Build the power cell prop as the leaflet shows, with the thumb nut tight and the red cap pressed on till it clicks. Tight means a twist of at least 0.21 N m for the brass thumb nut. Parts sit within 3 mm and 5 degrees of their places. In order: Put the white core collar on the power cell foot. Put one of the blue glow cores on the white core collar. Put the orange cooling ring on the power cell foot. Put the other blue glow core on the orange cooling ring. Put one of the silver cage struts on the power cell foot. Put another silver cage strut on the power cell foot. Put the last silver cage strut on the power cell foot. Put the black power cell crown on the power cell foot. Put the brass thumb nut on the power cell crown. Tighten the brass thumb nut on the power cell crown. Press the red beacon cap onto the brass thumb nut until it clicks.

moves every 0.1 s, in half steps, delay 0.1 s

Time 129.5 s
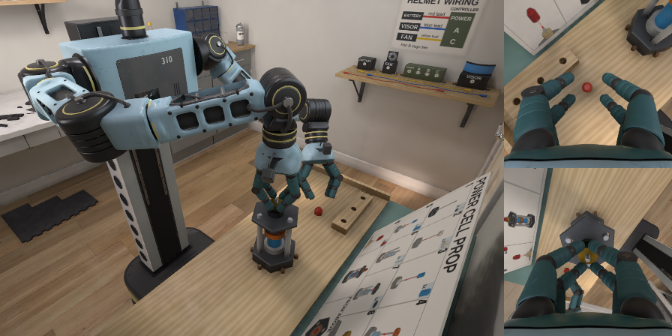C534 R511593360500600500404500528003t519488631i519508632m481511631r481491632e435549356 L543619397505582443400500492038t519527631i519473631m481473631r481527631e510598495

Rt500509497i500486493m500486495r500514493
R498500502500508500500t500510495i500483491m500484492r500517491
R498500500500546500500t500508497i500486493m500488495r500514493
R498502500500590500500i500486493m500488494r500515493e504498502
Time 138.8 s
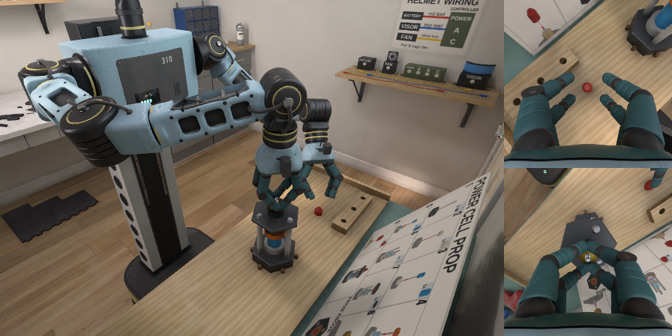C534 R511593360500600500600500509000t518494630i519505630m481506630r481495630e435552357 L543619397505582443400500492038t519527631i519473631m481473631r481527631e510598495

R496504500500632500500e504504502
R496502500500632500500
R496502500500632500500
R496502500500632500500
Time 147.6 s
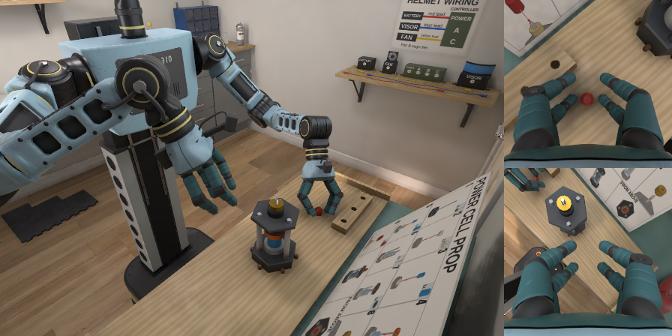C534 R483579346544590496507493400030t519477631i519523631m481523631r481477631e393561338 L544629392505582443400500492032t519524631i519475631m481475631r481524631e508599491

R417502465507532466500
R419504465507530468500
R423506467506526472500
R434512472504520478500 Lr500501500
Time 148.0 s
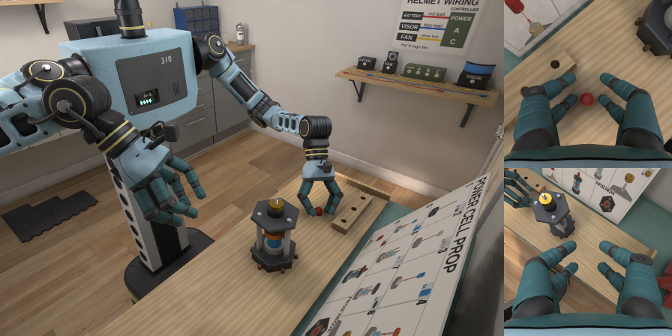C534 R469579339560579490487497401030t519477631i519523631m481523631r481477631e366559340 L544629392505582443400500492032t519524631i519475631m481475631r481524631e508600491

R448516479503512486500
R469512489501506494500
Lr500501499
hold
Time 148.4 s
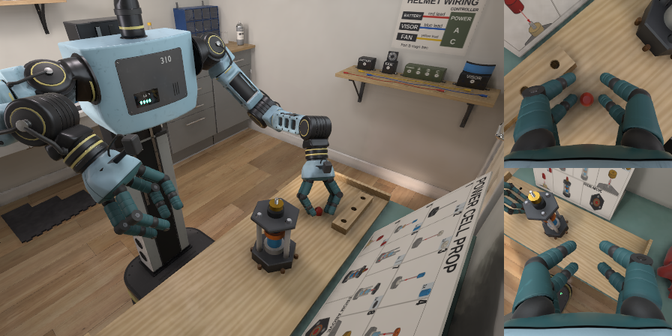C534 R461581335566574486479500402030t519477631i519523631m481523631r481477631e349549347 L543629392505582443400500492032t519524631i519475631m481475631r481524631e508600491

hold
Lr500500501
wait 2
L500500504
R502500502 L502500504
hold
Lr500499499
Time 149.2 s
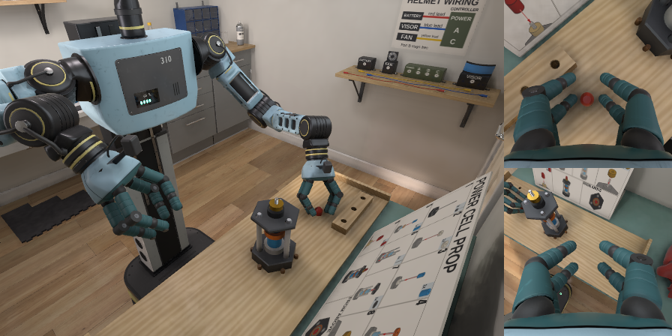C534 R461581335566574486479500402030t519477631i519523631m481523631r481477631e349549347 L544629392505582443400500492032t519524631i519475631m481475631r481525631e508600491

hold
R500498504
hold
Lt500495500i500504500m500505500r500491500
hold
Lt500494500i500504501m500505500r500496501
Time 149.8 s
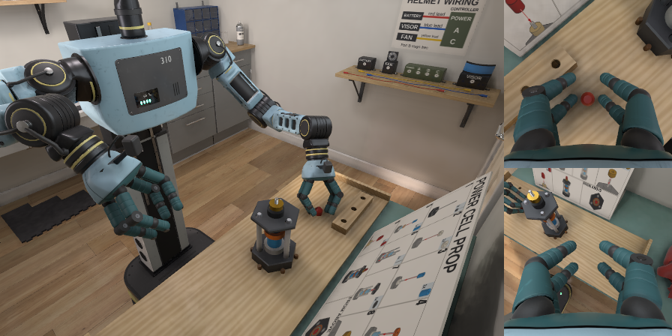C534 R461581335566574486479500402030t519477631i519523631m481523631r481477631e349549347 L544629392505582443400500492031t519523631i519476631m481476631r481523631e508600491

Lt500494500i500504501m500506500r500496501
Lt500496500i500505500m500506500r500498500
Li500505500m500506500
Lt500497499i500505498m500505498r500495498
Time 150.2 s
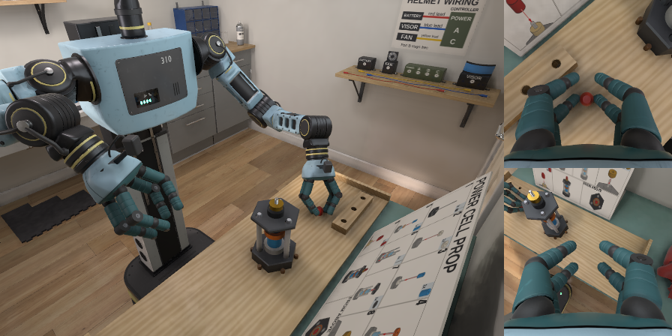C534 R461581335566574486479500402030t519477631i519523631m481523631r481477631e349549347 L544629392505582443400500492018t519516631i519481632m481480632r481517631e508599491

Lt500499500i500502500m500505499r500498500
Li500501500m500506499r500498500
Lt500501500m500507499
L498492502
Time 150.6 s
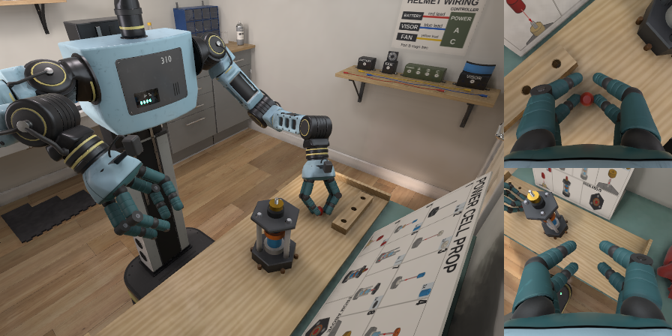C534 R461581335566574486479500402030t519477631i519523631m481523631r481477631e349549347 L544629392505582443400500492013t519514631i519485631m481481632r481516631e508599491

L496478500m500508498
L494452497m500508498r500497499
L489426493r500496498
L477406486500502500500m500507498r500495498
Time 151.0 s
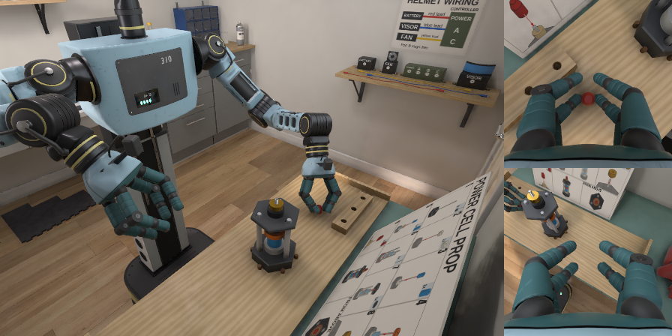C534 R461581335566574486479500402030t519477631i519523631m481523631r481477631e349549347 L543626392505582443400500492014t519515631i519485631m481483632r481518632e509599490

L466396477500504500500r500494498
L455394468500506500500r500493498
L445396459m500507497r500492498
L438402453500506502500
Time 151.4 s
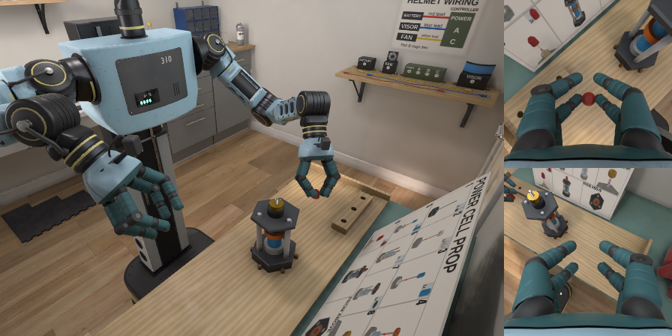C534 R461581335566574486479500402030t519477631i519523631m481523631r481477631e349549347 L538609388504582443400501493014t519515631i519485631m481484632r481518632e512595485

L432410448r500491497
L429418444498506500500
L425424439m500508497r500490497
L425434435498504500500
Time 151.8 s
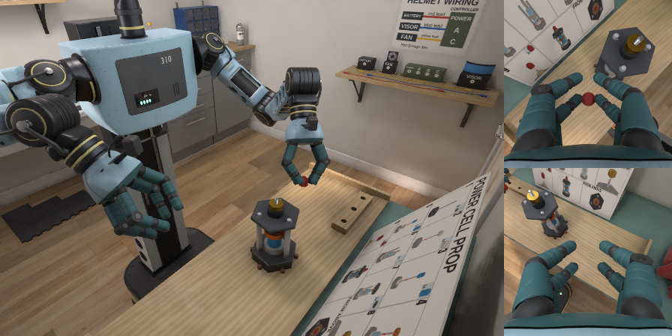C534 R461581335565574486479500402030t519477631i519523631m481523631r481477631e349549347 L527593379502582443400500496014t519515631i519485631m481484631r481518632e513590473

L425450433500504500500r500490497
L437468438m500509497r500490497
L450484450
L469494467r500489497e490484473
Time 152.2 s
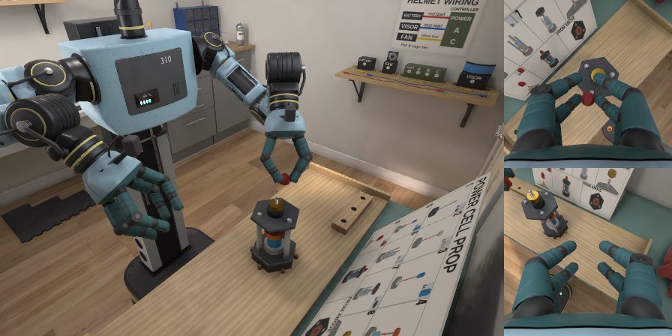C534 R461581335565574486479500402030t519477631i519523631m481523631r481477631e349549347 L514583367501582443400500498014t519515631i519485631m481483631r481517631e510583460

L485496485m500510497
Lr500489496
Lr500489496
Lm500511496r500488496
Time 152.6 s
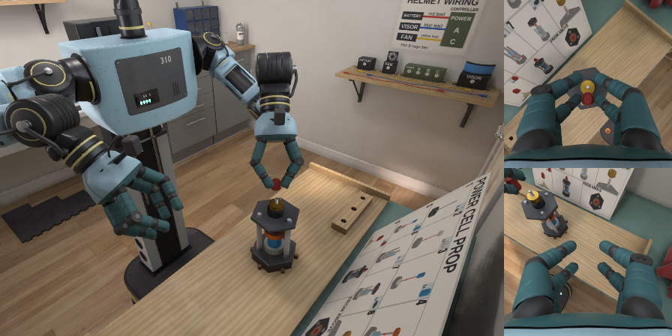C534 R461581335566574486479500402030t519477631i519523631m481523631r481477631e349549347 L510583362501582443400500498014t519515631i519485631m481483632r481517632e509581456

hold
L500502496m500512496
L499506484r500488496
L500508476m500513495
L500512476
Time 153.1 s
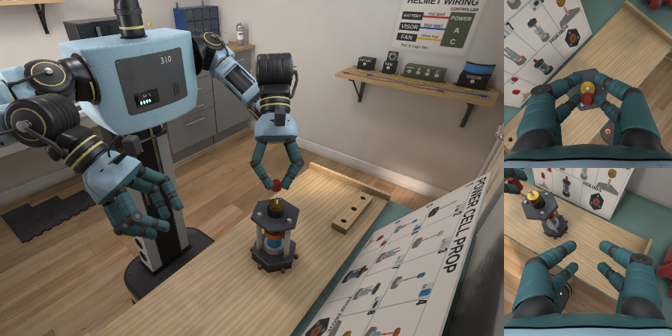C534 R461581335566574486479500402030t519477631i519523631m481523631r481477631e349549347 L510583361501582443400500499014t519515631i519485631m481483632r481516632e508581456

L501514484r500488495
L501516492m500514495r500487495
L500514500
hold
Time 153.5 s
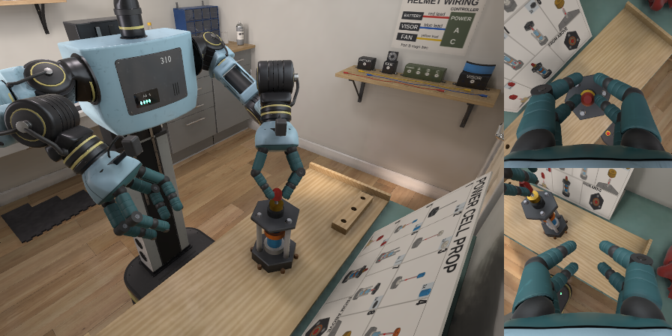C534 R461581335566574486479500402030t519477631i519523631m481523631r481477631e349549347 L511586357501582443400500499014t519515631i519485631m481483632r481516631e507581454

hold
Lm500515495
Lm500515494
Lr500486494
hold
Lm500516494
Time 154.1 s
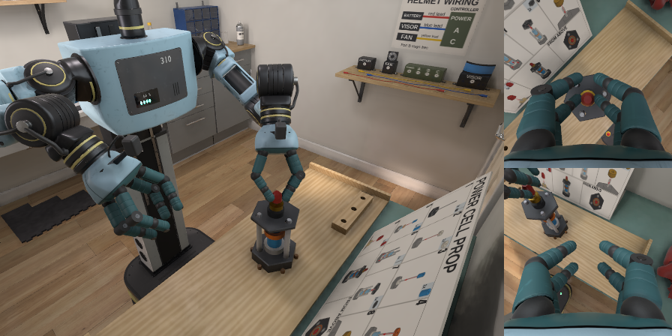C534 R461581335566574486479500402030t519477631i519523631m481523631r481477631e349549347 L511587357501582443400500499014t519515631i519485631m481483631r481516631e507581454

hold
Lr500485494
L500498504
Lm500517493
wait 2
L500500502r500484494
L500504502
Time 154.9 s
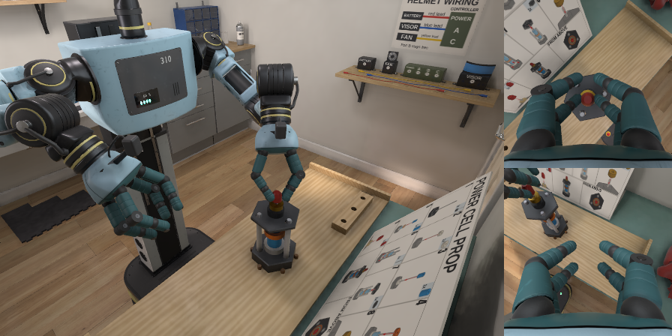C534 R461581335566574486479500402030t519477631i519523631m481523631r481477631e349549347 L511587357501582443400500499014t519515631i519485631m481484631r481516631e507581454

L500508502m500518493
L500510504
L500512504
L500512504r500483494
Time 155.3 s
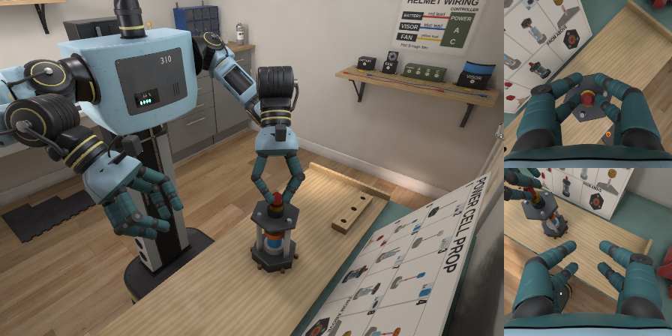C534 R461581335566574486479500402030t519477631i519523631m481523631r481477631e349549347 L511588357501582443400501499014t519515631i519485631m481484631r481516631e507582455

L500514502
Lm500519492
hold
hold
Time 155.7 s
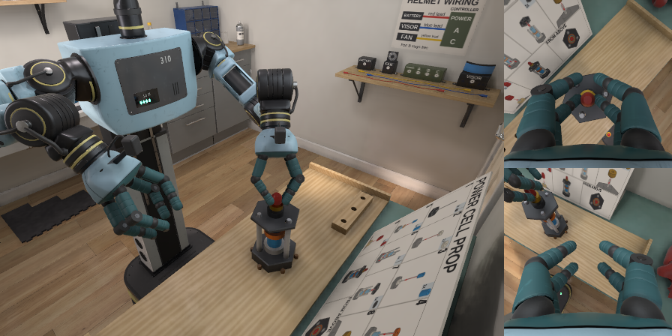C534 R461581335566574486479500402030t519477631i519523631m481523631r481477631e349549347 L511589357501582443400501499014t519515631i519485631m481484631r481516631e507582455

Lr500483493
hold
L500502502t500511500i500489500m500508495r500494495
L500498502m500506495r500496496
L500496502m500504495r500498496
L500492504m500502497r500499498
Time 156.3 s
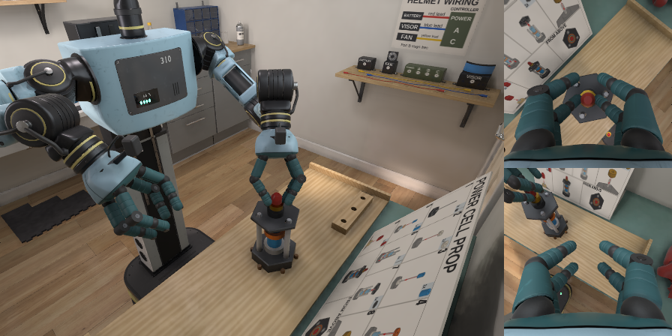C534 R461581335566574486479500402030t519477631i519523631m481523631r481477631e349549347 L511589357501582443400501499028t519523631i519478631m481484630r481517630e507582455

L499490506m500501498r500500499
Lm500499500r500501500
Lm500498500r500502500
Lm500496501r500503501
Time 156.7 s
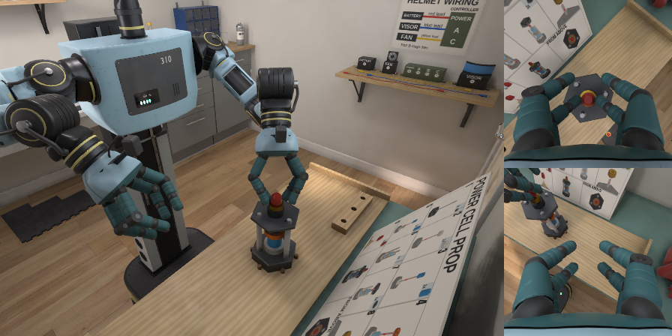C534 R461581335566574486479500402030t519477631i519523631m481523631r481477631e349549347 L511588357501582443400500499036t519526631i519474631m481483628r481519629e507582455

Lm500494502r500505502
Lm500493502r500506502
Lm500495502
hold
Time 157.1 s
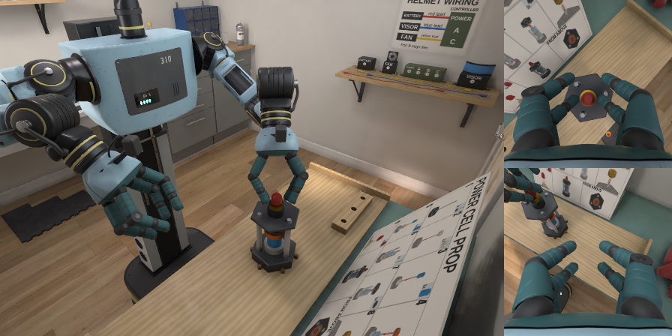C534 R461581335566574486479500402030t519477631i519523631m481523631r481477631e349549347 L511588357501582443400500499036t519526631i519474631m481477630r481523630e507582455

L499494510m500498501
L500486522
L506478547498500500500
L512470571496498500500
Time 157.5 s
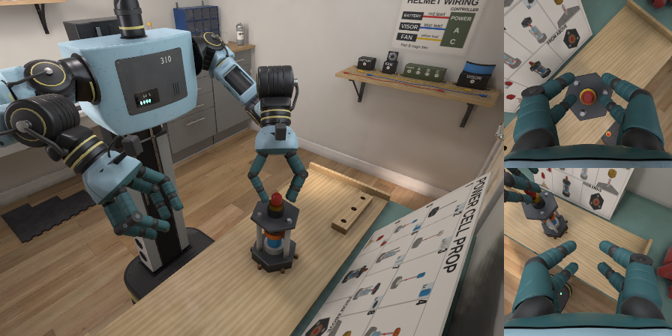C534 R461581335566574486479500402030t519477631i519523631m481523631r481477631e349549347 L511587358501582443400500499036t519526631i519474631m481474631r481526631e507582455

L522466594494494501500
L529468611494492501500
L536474620492492501500
L540480622492492499500
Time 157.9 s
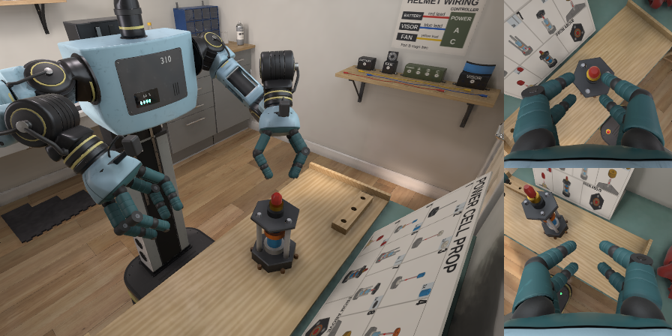C534 R461581335566574486479500402030t519477631i519523631m481523631r481477631e349549347 L514582372503580440400500496036t519526631i519474631m481474631r481526631e511587465

L542484622492492499500e520524596
L544488622494492499500
L544492618494492499500
L543500612494492501500
